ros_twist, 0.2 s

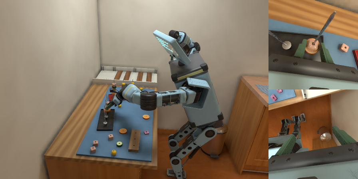R 158 -396 1195, 0 0 -100, 1 -100 0, 110. L 645 171 959, 71 -1 -71, -1 -100 1, 39. Base. Camera 338 1461 1761, 8 -89 -45, -99 -10 2

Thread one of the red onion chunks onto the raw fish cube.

right_twist: {linear: {x: 0.000, y: 0.000, z: 0.000}, angular: {x: 0.00, y: 0.00, z: 0.00}}
right_gripper: {position: 0.110}
left_twist: {linear: {x: -0.109, y: -0.033, z: 0.054}, angular: {x: 0.00, y: 0.00, z: -0.18}}
left_gripper: {position: 0.050}
cmd_vel: {linear: {x: 0.000, y: 0.000}, angular: {z: 0.00}}
